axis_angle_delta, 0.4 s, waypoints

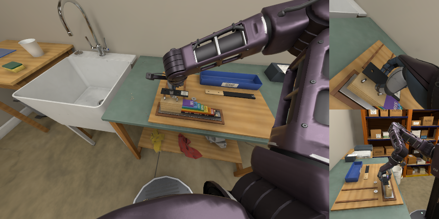R 475 -111 975, 0 0 -100, 94 -33 0, 29, tips 13 18 104, 20 60 105, 5 60 105, -8 34 49, -18 34 44. Base. Camera 124 -15 1304, 61 -11 -78, -18 -98 0

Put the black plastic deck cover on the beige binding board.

position: 8.7 -2.8 -3.0; rotation: -0.93 0.37 -0.02 0.9; gripper: 1.4; thumb: 0.2 1.5 -0.4; index: -0.1 -0.9 -0.2; middle: 0.0 -0.7 -0.2; ring: -0.1 0.1 -0.1; little: 0.0 0.1 -0.1
base: 0.0 0.0 0.0
